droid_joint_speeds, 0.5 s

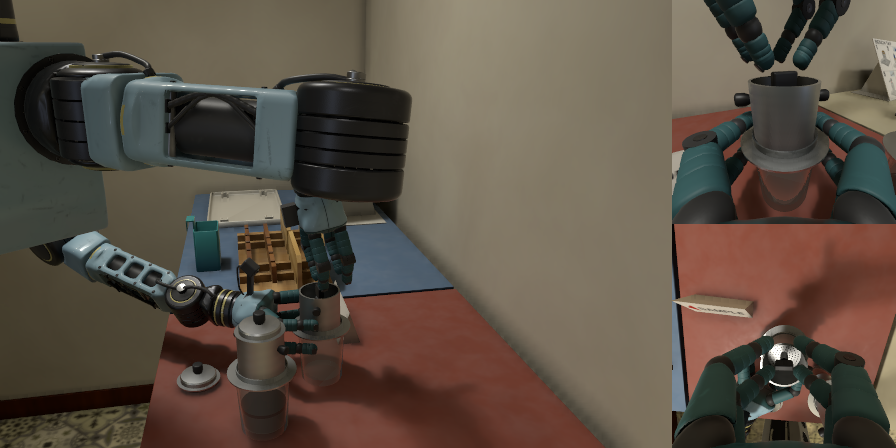R joints 89 81 -98 138 -107 84 -1, 360 -285 173, 14 -9 -99, -52 -86 0, 19, tips 18 -18 131, 19 18 131, -19 19 131, -19 -18 131. L joints 19 1 -80 78 -103 -13 -147, 343 -272 90, 43 -90 -4, -90 -43 0, 55, tips 19 36 130, 19 -36 131, -19 -39 131, -19 41 131. Torso joints 793. Base. Camera -188 -780 498, 71 63 -32, 66 -75 0

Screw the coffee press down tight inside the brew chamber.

[-0.14, 0.11, 0.06, -0.06, 0.17, -0.33, -2.07, 0.93, 0.000, 0.012, 0.000, 0.000, -0.012, 0.000, 0.000, -0.011, 0.000, 0.000, 0.008, 0.000, 0.00, 0.00, 0.00, 0.00, 0.00, 0.00, 0.00, 0.64, 0.000, 0.000, 0.000, 0.000, 0.000, 0.000, 0.000, 0.000, 0.000, 0.000, 0.000, 0.000, 0.000, 0.000, 0.000, 0.000]
